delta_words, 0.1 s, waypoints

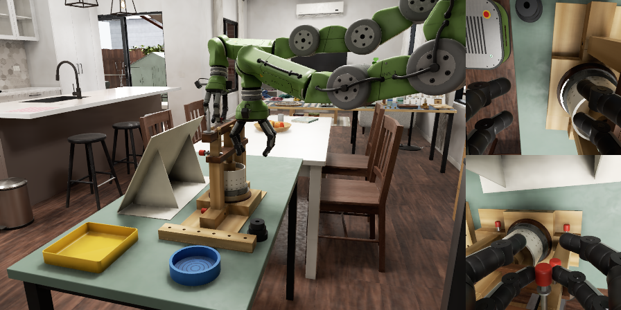R -66 199 1223, -8 97 -24, 33 26 91, 30, tips 18 -23 147, 18 23 146, -18 14 148, -18 -14 148. L 57 256 988, 3 100 1, -95 3 31, 62, tips 18 39 147, 18 -39 146, -18 -39 146, -18 39 147. Base. Camera 479, 0 26 96, 100 2 0

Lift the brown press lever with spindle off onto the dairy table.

R left 1 cw 1 close 1t500500500i500500500m500490497r500510497 L up 59 away 55 tipnear 1 tipleft 2 close 1t500500500i500500500m500500500r500500500 B500500500
